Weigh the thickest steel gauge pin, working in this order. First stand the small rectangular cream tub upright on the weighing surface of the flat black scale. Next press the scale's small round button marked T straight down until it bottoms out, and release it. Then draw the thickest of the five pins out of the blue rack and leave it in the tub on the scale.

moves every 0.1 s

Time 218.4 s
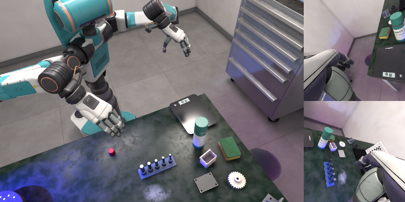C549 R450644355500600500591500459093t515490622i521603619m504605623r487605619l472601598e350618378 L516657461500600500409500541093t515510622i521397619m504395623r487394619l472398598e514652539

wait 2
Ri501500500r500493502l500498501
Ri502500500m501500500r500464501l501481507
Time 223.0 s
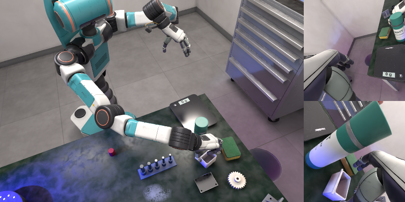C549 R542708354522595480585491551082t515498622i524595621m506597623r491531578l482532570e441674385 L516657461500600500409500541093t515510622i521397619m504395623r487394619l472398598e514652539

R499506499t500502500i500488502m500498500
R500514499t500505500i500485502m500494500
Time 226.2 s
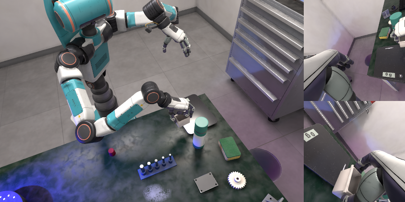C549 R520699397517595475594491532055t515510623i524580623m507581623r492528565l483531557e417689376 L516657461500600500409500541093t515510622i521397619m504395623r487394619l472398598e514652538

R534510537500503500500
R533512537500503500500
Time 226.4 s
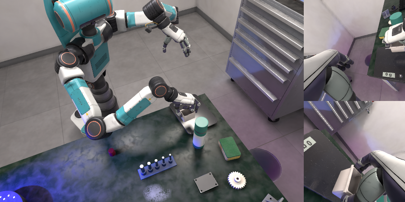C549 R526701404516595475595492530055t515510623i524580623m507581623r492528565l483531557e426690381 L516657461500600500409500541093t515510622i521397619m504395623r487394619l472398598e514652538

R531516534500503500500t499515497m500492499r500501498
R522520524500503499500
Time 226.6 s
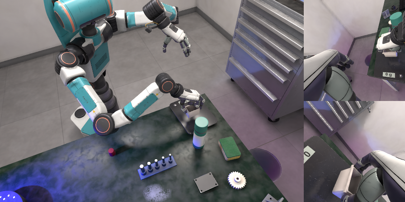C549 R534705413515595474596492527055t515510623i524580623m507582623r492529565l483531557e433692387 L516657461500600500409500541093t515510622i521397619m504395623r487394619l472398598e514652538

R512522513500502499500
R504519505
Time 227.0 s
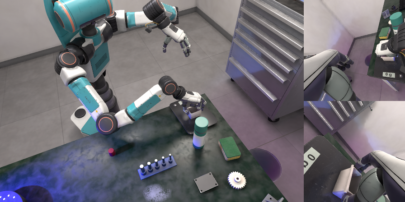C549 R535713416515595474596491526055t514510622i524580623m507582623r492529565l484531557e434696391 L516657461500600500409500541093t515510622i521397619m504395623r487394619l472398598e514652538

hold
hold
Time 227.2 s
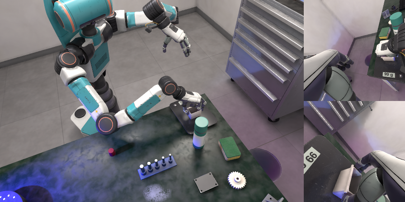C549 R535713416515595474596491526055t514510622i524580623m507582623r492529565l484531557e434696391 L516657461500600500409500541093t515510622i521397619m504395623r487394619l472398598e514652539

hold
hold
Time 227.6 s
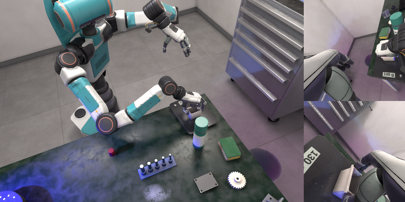C549 R535713415515595474596491526055t514510622i524580623m507582623r492529565l484531557e434696391 L516657461500600500409500541093t515510622i521397619m504395623r487394619l472398598e514652539

hold
Rt502515498m499490499
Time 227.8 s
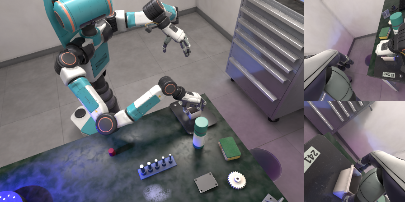C549 R535713415515595474596491526055t514511622i524580623m507582623r492529565l484531557e434696391 L516657461500600500409500541093t515510622i521397619m504395623r487394619l472398598e514652539

hold
hold
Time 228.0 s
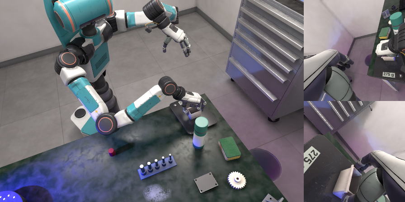C549 R535713415515595474596491526055t514510622i524580623m506582623r492529565l484531557e434696391 L516657461500600500409500541093t515510622i521397619m504395623r487394619l472398598e514652539

R500500500t501508499i500496500m500495499r500500499
Rt499500500i501500500m501500500r500500501l500500501
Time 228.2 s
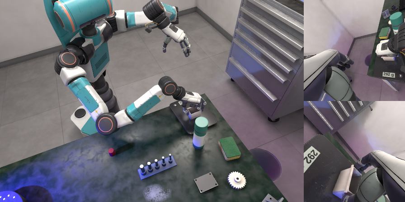C549 R535713415515595474596492526056t514510623i524581623m506583623r492529565l484531557e434696391 L516657461500600500409500541093t515510622i521397619m504395623r487394619l472398598e514652539

Ri500501500m500501500r499500500l499500500
Rt500499500m500501500r500500499l500500499
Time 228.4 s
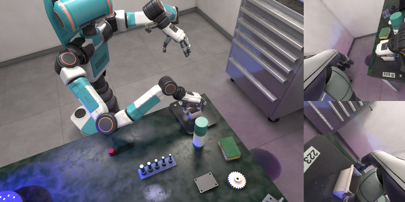C549 R535713415515595474596492526058t514509623i524582623m507584623r492529565l483531557e434696391 L516657461500600500409500541093t515510622i521397619m504395623r487394619l472398598e514652538

Ri500501500m500501500r500500499l501500500
Rt500499500i500501500m500501500l501500500
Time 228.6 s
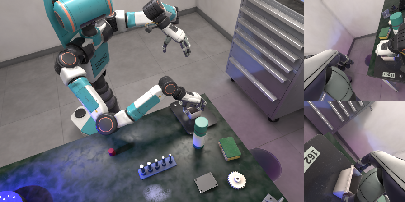C549 R535713415515595474596492526059t514509623i524582623m507584623r492529565l483531556e434696391 L516657461500600500409500541093t515510622i521397619m504395623r487394619l472398598e514652538

Rt500495500i500505500m500505500r500500501l500500501
R500497500t501492499i500509499m500508500r500500503l500500506
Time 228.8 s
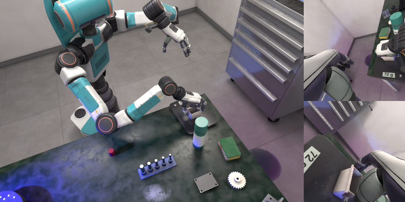C549 R535713415515595474596491526066t514506623i524586623m507587623r492529566l483531557e434696391 L516657461500600500409500541093t515510622i521397619m504395623r487394619l472398598e514652538

R500489500500501500500t501491499i500511498m500510499r500499506l500499507
R498480501501501501500i500509498m500508499r499502508l499501507
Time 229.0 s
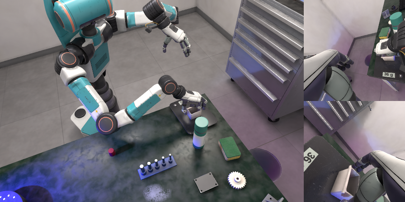C549 R535710415515595474596492525078t514500622i524593622m507594623r492528570l483530562e434695391 L516657461500600500409500541093t515510622i521397619m504395623r487394619l472398598e514652538

R491475505504501504500m500505500r499502506l500501505
R482476510508502508500r499502505
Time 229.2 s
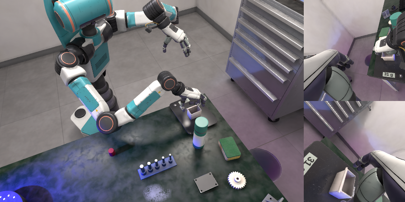C549 R534706416512596477597494524082t514498622i524596621m507596623r492530574l482531564e436693390 L516657461500600500409500541093t515510622i521397619m504395623r487394619l472398598e514652538

R472484516510503510500l500501502e500493495
R463495520511503511500r500501503l500501502e492500494
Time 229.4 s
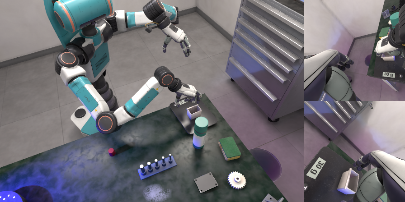C549 R525702421502599485598501521083t515498622i524596621m507597623r491531576l482531566e436692389 L516657461500600500409500541093t515510622i521397619m504395623r487394619l472398598e514652538

R459500521511502510500l500501505
R459502522510502510500
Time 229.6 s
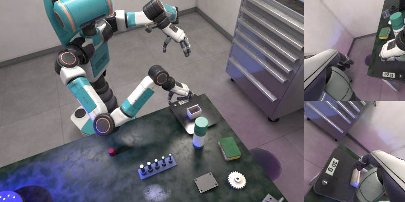C549 R515702425495600493598506520083t515498622i524596621m507597623r491531578l482532569e433693388 L516657461500600500409500541093t515510622i521397619m504395623r487394619l472398598e514652538

R462509521510503511500
R466516519511503511500
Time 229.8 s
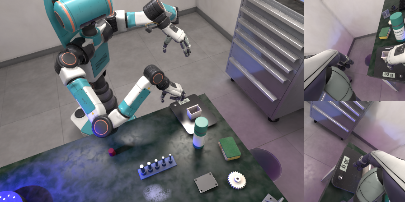C549 R507705430486599501597513519083t515498622i524596621m507597623r491532579l482532570e430695388 L516657461500600500409500541093t515510622i521397619m504395623r487394619l472398598e514652539

R475518513510502510500
R485518507507502508500
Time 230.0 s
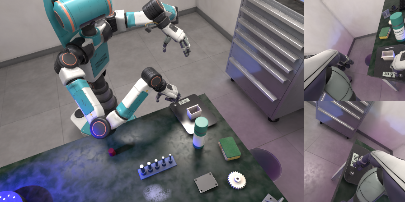C549 R502709432480598507596519518083t515498622i524596621m507597623r491532579l482532570e427698388 L516657461500600500409500541093t515510622i521397619m504395623r487394619l472398598e514652539

R493512503504501504500
hold
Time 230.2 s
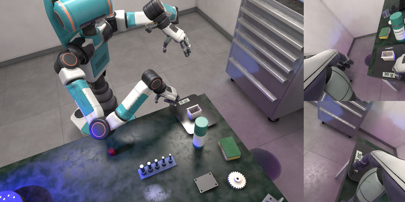C549 R501711433477597509596521518083t515498622i524596621m507597623r491532579l482532570e426700388 L516657461500600500409500541093t515510622i521397619m504395623r487394619l472398598e514652539

hold
hold
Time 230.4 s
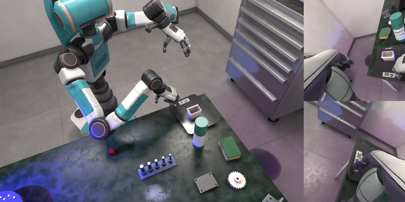C549 R500711433477597510596521518083t515498622i524596621m507597623r491532579l482532570e426700388 L516657461500600500409500541093t515510622i521397619m504395623r487394619l472398598e514652538

hold
R500500501 L499500502
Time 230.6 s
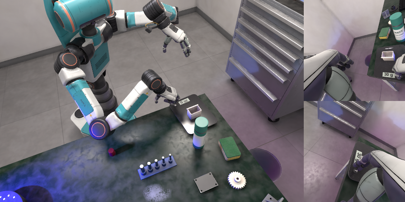C549 R501711432477597510596521518083t515498622i524596621m507597623r491532579l482532570e426700388 L516657461500600500409500541093t515510622i521397619m504395623r487394619l472398598e514652538

hold
R500500501
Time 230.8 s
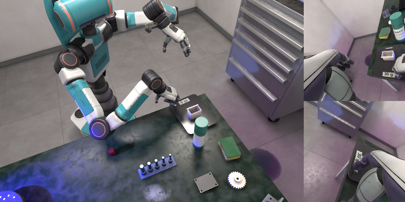C549 R501711433477597510596521518083t515498622i524596621m507597623r491532579l482532570e426700388 L516657461500600500409500541093t515510622i521397619m504395623r487394619l472398598e514653539

R500500501 L500499500
hold
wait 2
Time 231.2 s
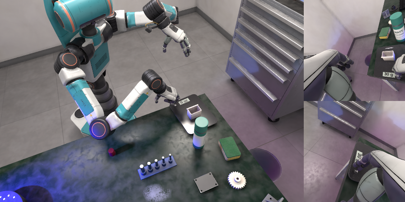C549 R501711433477597510596521518083t515498622i524596621m507597623r491532579l482532570e426700388 L516657461500600500409500541093t515510622i521397619m504395623r487394619l472398598e514652539

R499505499
R499509499
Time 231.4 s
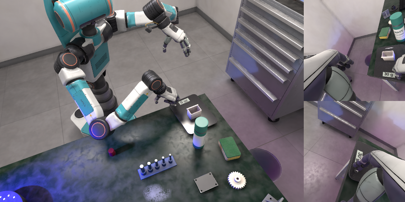C549 R501712433477597510596521518083t515498622i524596621m507597623r491532579l482532570e425701388 L516657461500600500409500541093t515510622i521397619m504395623r487394619l472398598e514652539

R499510499
R499508500
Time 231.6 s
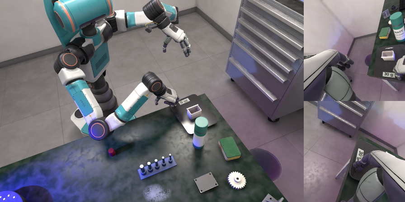C549 R500715432477597510596521518083t515498622i524596621m507597623r491532579l482532570e424702388 L516657461500600500409500541093t515510622i521397619m504395623r487394619l472398598e514652539

R500507500
R500506500
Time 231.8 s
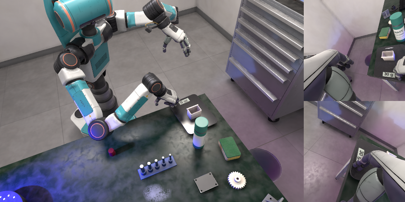C549 R501716432478597510596520518083t515498622i524596621m507596623r491532579l482532570e424702389 L516657461500600500409500541093t515510622i521397619m504395623r487394619l472398598e514652539

R499505500
hold
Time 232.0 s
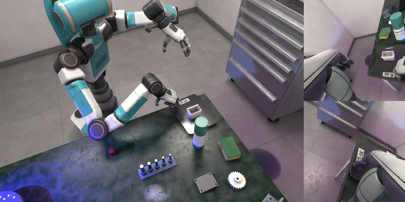C549 R501716432479597510596519518083t515498622i524596621m507596623r491532579l482532570e423702388 L516657461500600500409500541093t515510622i521397619m504395623r487394619l472398598e514652539

Rm499502500
hold
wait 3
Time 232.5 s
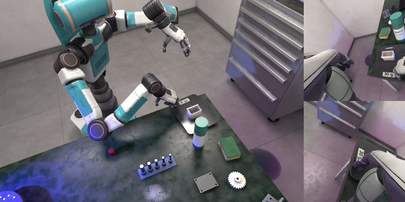C549 R501716432479597510596519518083t515498622i524596621m507596622r491532579l482532570e423703388 L516657461500600500409500541093t515510622i521397619m504395623r487394619l472398598e514653539

R499491500500503502500t500503500i500486502m499496500
R499477499499506502500t500507500i500483502m500492500
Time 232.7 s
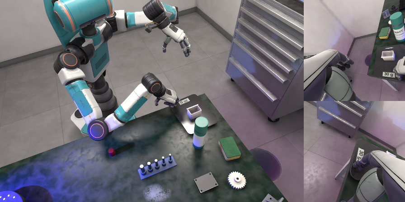C549 R500715432479597510597520517080t515499622i524593622m506596623r491532579l482532570e424702388 L516657461500600500409500541093t515510622i521397619m504395623r487394619l472398598e514653539

R497465494498510500500t500509500i500483501m500489500
R494462487497514499500t500511500i500488500m500489500e504474484
